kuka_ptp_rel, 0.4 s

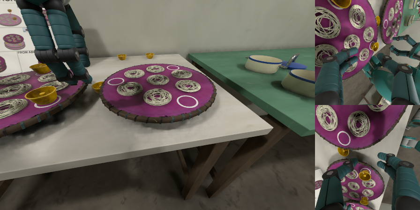R joints 109 16 -72 94 -101 91 84, 395 141 902, 14 5 -99, -95 -27 -14, 46, tips 0 -32 145, 12 31 146, -12 31 147. L joints 72 100 -69 86 -30 77 -104, 434 386 929, -5 -71 -70, -7 -70 71, 45, tips 0 31 146, 12 -30 147, -12 -31 147. Torso joints 428. Base. Head 0 38. Camera 189 0 974, 79 0 -62, 0 -100 0

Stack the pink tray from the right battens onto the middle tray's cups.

R: PTP_REL {A1 -6.41, A2 23.50, A3 0.40, A4 23.92, A5 -9.05, A6 -7.58, A7 -14.13}
R: GRIP(45.3)
L: PTP_REL {A1 6.78, A2 -12.54, A3 2.55, A4 -3.21, A5 -7.28, A6 2.09, A7 8.35}
L: GRIP(45.3)
